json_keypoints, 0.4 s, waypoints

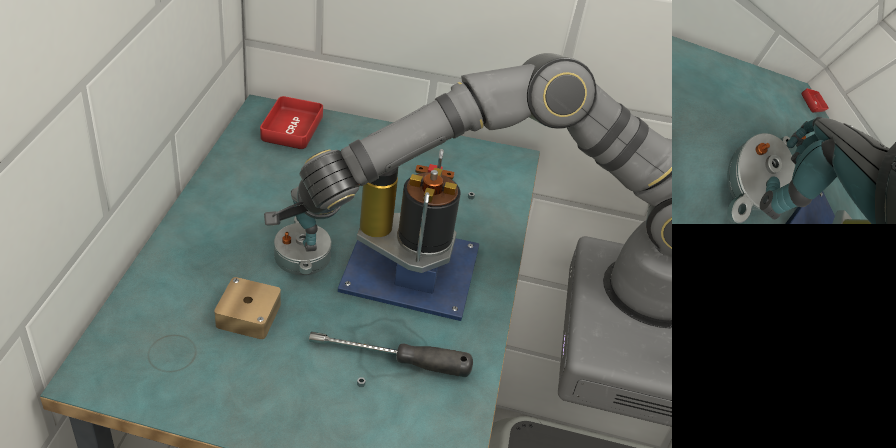R 592 63 45, -1 0 -100, 47 -88 0, 30, tips 13 10 91, 13 68 91, 5 37 63. Base. Camera 320 977 901, 18 -73 -66, -96 -27 4
{"arm": {"points": [592.7, 63.5, 164.5, 580.2, 85.0, 44.5, 603.6, 41.3, 44.5], "thumb": [12.9, 10.4, 91.0], "index": [13.0, 68.5, 91.3], "middle": [5.2, 36.6, 62.8]}, "base": [0.0, 0.0, 0.000]}

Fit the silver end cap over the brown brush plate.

{"arm": {"points": [592.6, 63.3, 155.7, 582.6, 82.4, 35.7, 600.9, 43.5, 35.7], "thumb": [13.9, 16.4, 90.0], "index": [14.0, 63.5, 91.3], "middle": [4.4, 36.6, 62.3]}, "base": [-0.1, 0.2, 0.000]}
